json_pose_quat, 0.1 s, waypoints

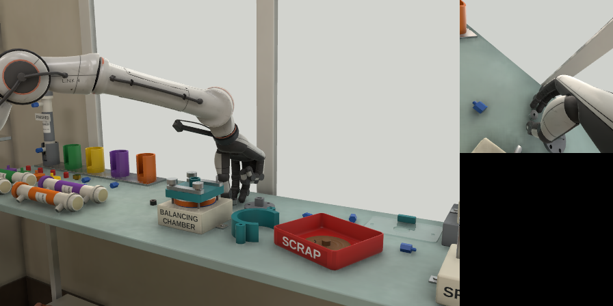R 701 -384 21, 0 0 -100, 100 -5 0, 33, tips 21 39 176, 34 93 178, 9 92 178, -14 57 94, -30 56 84. Camera -392 -882 375, 89 41 -19, 42 -91 -1
{"arm": {"position": [0.701, -0.384, 0.021], "rotation": [0.001, -0.723, -0.690, 0.000], "gripper": 0.033, "thumb": [0.021, 0.039, 0.176], "index": [0.034, 0.093, 0.178], "middle": [0.009, 0.092, 0.178], "ring": [-0.014, 0.057, 0.094], "little": [-0.030, 0.056, 0.084]}}

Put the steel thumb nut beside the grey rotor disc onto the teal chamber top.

{"arm": {"position": [0.701, -0.385, 0.021], "rotation": [0.000, -0.724, -0.689, 0.000], "gripper": 0.017, "thumb": [0.021, 0.046, 0.176], "index": [0.034, 0.084, 0.178], "middle": [0.009, 0.082, 0.178], "ring": [-0.014, 0.057, 0.093], "little": [-0.031, 0.055, 0.085]}}
